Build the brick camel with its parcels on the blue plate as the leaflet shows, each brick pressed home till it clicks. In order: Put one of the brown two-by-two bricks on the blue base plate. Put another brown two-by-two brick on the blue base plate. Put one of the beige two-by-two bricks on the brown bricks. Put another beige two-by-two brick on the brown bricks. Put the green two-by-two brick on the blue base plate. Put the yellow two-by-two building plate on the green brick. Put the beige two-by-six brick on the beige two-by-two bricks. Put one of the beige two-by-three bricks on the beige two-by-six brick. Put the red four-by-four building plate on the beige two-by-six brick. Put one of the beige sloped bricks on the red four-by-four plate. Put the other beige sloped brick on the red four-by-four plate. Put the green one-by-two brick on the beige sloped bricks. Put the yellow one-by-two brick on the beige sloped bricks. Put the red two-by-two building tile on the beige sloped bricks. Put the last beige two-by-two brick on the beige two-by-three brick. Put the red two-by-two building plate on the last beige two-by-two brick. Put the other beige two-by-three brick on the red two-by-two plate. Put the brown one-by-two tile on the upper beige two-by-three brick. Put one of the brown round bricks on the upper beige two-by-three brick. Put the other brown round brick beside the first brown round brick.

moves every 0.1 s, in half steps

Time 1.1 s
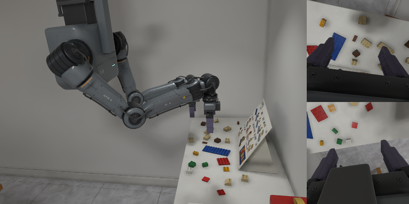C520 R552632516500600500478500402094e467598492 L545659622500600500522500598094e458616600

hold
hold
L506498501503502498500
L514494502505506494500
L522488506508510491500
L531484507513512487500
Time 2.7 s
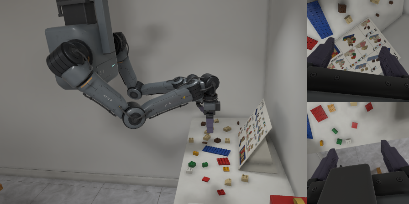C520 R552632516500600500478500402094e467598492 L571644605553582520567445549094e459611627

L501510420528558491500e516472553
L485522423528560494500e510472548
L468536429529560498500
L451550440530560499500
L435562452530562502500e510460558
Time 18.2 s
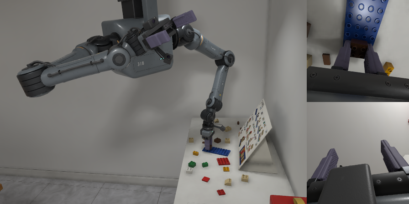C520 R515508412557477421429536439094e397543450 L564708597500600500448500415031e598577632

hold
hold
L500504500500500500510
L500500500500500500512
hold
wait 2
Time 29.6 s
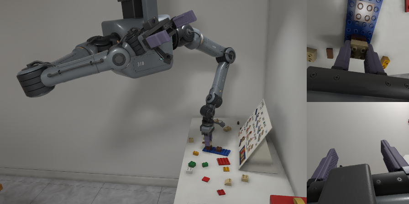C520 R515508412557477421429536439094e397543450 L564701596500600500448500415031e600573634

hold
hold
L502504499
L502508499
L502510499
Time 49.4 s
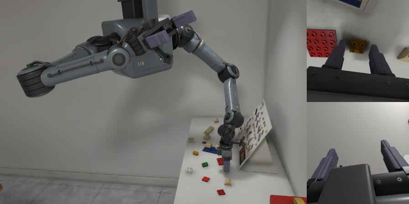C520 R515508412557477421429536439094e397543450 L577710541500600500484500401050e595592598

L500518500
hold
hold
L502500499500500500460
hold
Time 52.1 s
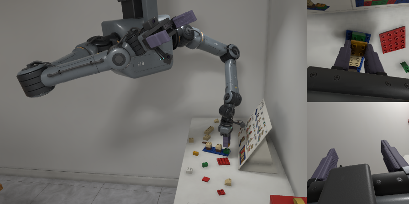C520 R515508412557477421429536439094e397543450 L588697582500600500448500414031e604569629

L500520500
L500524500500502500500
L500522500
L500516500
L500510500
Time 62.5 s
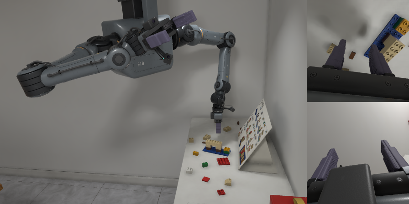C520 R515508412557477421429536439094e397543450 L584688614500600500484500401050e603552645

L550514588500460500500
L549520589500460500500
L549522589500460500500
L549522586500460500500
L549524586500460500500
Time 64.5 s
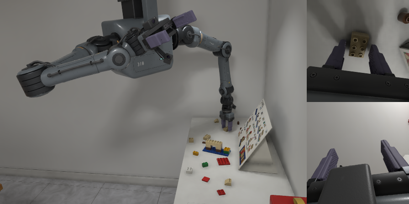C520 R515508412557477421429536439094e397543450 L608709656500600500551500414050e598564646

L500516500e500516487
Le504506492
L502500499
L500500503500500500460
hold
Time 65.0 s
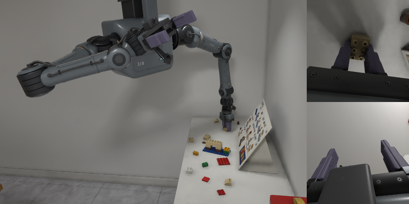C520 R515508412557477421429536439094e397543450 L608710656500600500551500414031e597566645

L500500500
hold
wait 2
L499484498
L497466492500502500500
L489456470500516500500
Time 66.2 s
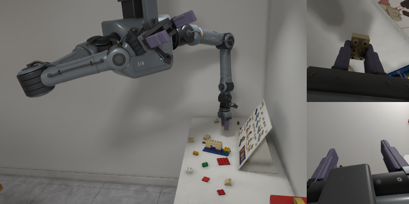C520 R515508412557477421429536439094e397543450 L599697635500600499518499402031e602552646

L462482408500540500500
L460482407500540500500
L463480407500540500500
L462480408500540500500
L462480408500540500500
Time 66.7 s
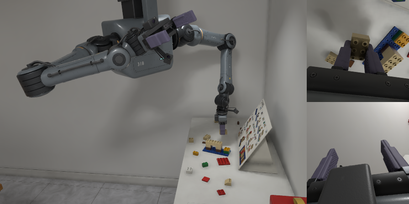C520 R515508412557477421429536439094e397543450 L588691609500600500479500402031e603554643

L463484410501540502500
L465488413501538502500
L468494423500532500500
L479510450500522500500
L491522479498512501500e503522475
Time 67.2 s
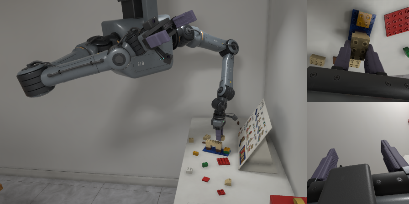C520 R515508412557477421429536439094e397543450 L579690588500600500449500414031e605564634

L496516495
hold
hold
hold
hold
L501506502
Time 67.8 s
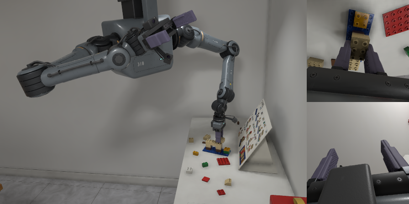C520 R515508412557477421429536439094e397543450 L579692588499600499448499415031e605565633

L501510502
L500510500
L500510500
L500512500
L500512500
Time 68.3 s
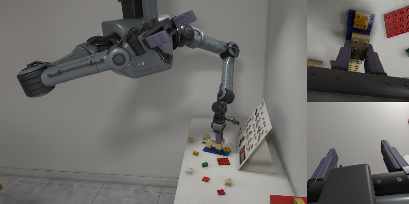C520 R515508412557477421429536439094e397543450 L579694588499600499448499415031e605566632

L500512500
hold
hold
L500504500500500500510
L500502500500500500512
L500500500
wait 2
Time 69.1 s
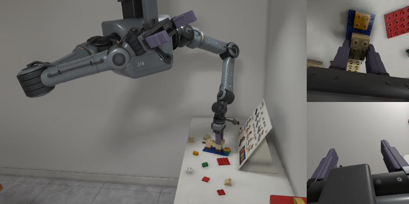C520 R515508412557477421429536439094e397543450 L579695588499600499448499415043e605567632

hold
hold
L500498500
L500484500
L501468494500498500539
L499458470502486499500
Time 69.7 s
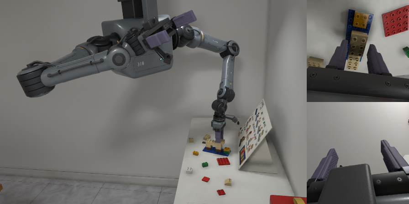C520 R515508412557477421429536439094e397543450 L579690587500600500450500414043e605564633

L499456443502476499500
L497466418500470500500
L497486411500466500500
L496524420500464500500
L495556435500464500500
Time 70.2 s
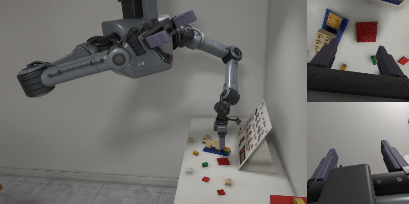C520 R515508412557477421429536439094e397543450 L578688565500600500478500402082e606571622

L496570455500468500500
L498570471500472500500
L500556487500482500500
L500538497500492500500
L501520502
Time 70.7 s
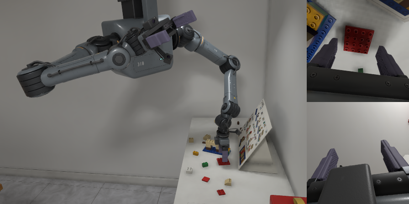C520 R515508412557477421429536439094e397543450 L577703560500600500497500400082e601583613

hold
hold
hold
L500516500500498500500
L500530500500498500491
L500534500
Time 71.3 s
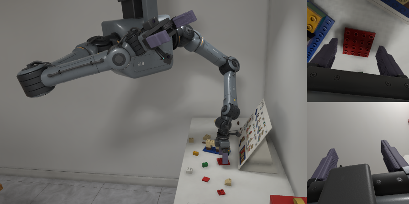C520 R515508412557477421429536439094e397543450 L577707560500600500497500400082e599585612

L501530502
L501518502
hold
hold
L500500500500500500460
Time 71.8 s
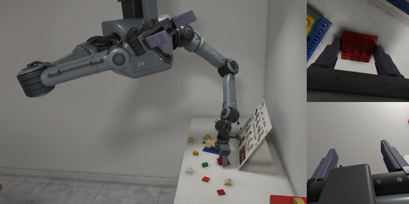C520 R515508412557477421429536439094e397543450 L577711560500600500497500400073e598587611

L500500500500500500460
L500500500500500500490
L500500500500500500490
L500500500500500500490
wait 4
L500484500
L500466503500502500500
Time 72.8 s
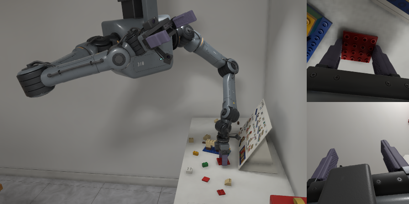C520 R515508412557477421429536439094e397543450 L577710560500600500497500400063e598587611

L499444508500510500500e524466517
L495428519500518500500
L492418532500524500500
L487420545501528502500
L483430559501530502500
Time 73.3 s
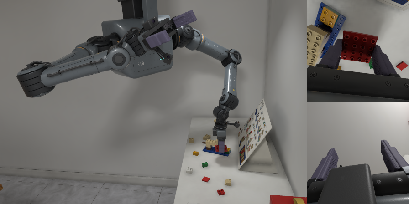C520 R515508412557477421429536439094e397543450 L576690567500600500480500402063e605574620

L477444571500530500500
L474468584500528500500
L473492589500528500500
L474506584500526500500
L478512570500522500500
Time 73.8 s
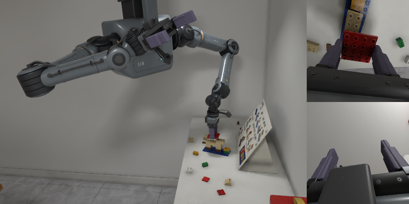C520 R515508412557477421429536439094e397543450 L569683589500600500454500411063e605562636

L489520541500514500500
L497526515500506500500
L498520501
hold
hold
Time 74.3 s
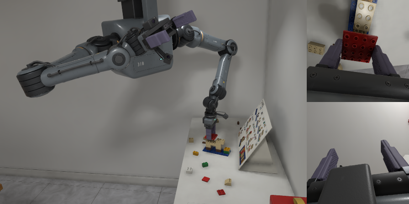C520 R515508412557477421429536439094e397543450 L568687594500600500448500414063e604563637

hold
hold
L499510498
L500520500
L500524500
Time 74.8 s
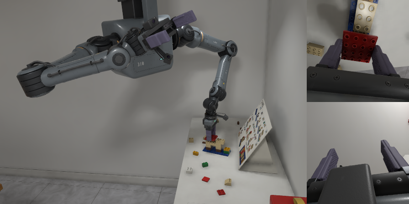C520 R515508412557477421429536439094e397543450 L568690594500600500448500414063e603564636

L500522500
L502516499
L502510499
L502508499
L500508500
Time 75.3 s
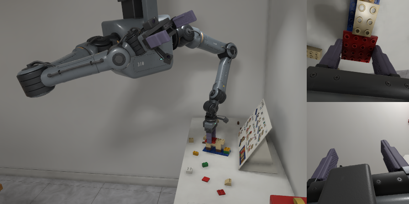C520 R515508412557477421429536439094e397543450 L568694594500600500448500414063e603567635

L500510500
L500514500
hold
hold
hold
L500514500
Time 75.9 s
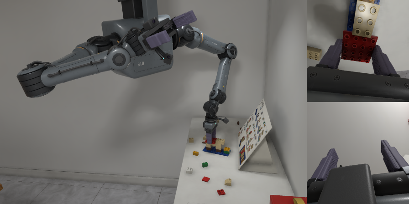C520 R515509412557477421429536439094e397543450 L568694594500600500448500414063e603568635

L500516500
L500516500
hold
hold
L500506500500500500510
L500502500500500500512
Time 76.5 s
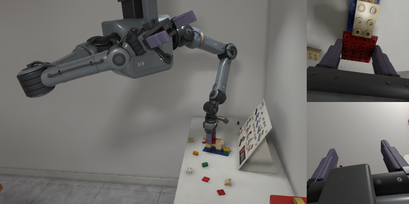C520 R515509412557477421429536439094e397543450 L568695594500600500448500414063e603568635

L500500500
hold
hold
L500496500
L501482502
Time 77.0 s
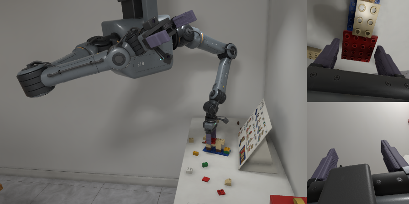C520 R515508412557477421429536439094e397543450 L568694594500600500448500414075e603568635

L503468510500500500475
L515466542500494500500
L522474574500490500500
L526486596500488500500
L529498602500486500500
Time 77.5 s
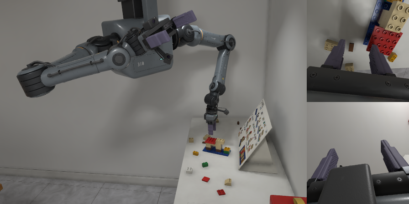C520 R515508412557477421429536439094e397543450 L573687611500600500455500411050e603555644

L529506602500486500500
L529508602500486500500
L530510603500486500500
L530514603500486500500
L529514602500486500500
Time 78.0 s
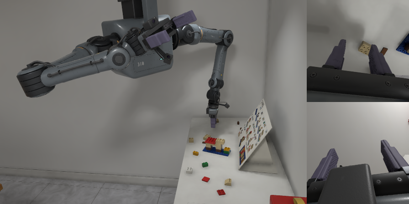C520 R515508412557477421429536439094e397543450 L582690640499600500468500405050e601548649

L530514601500486500500
L529514602500486500500
L529514602499486498500
L529514602502486499500
L530516601502486499500
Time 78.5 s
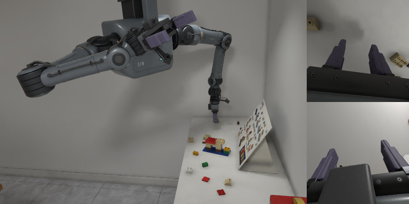C520 R515508412557477421429536439094e397543450 L590694668500600500481500402050e599550651

L529516599500486500500e489542499
L527516600500486500500
L530518593499486498500
L523522588502488499500
L516528556502492499500
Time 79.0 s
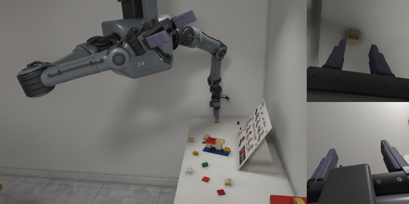C520 R515509412557477421429536439094e397543450 L597700693499600500493500400050e592565652

L508530524
L503520508502498499500
hold
L503500500
hold
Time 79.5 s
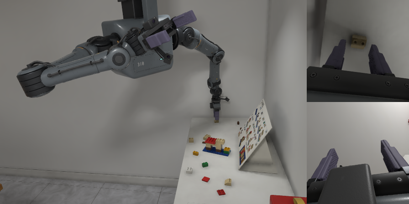C520 R515508412557477421429536439094e397543450 L598703695500600500495500400050e588571653

L500502500
L500514500
L500526500500498500491
L499530498
L499526498
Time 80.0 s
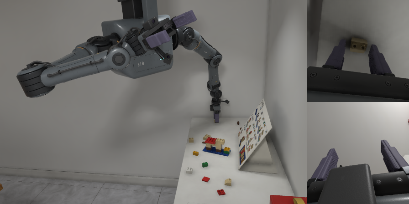C520 R515508412557477421429536439094e397543450 L598708695500600500496500400050e584576652

L500514500
L500504500
hold
L500500500500500500460
hold
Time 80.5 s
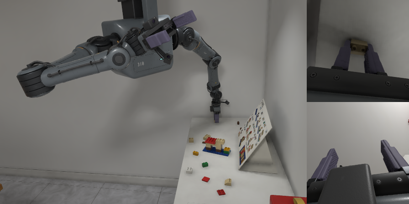C520 R515508412557477421429536439094e397543450 L598710695500600500496500400031e583578652

hold
hold
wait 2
L500482497
L498464491500494500500
L497454470500474500500
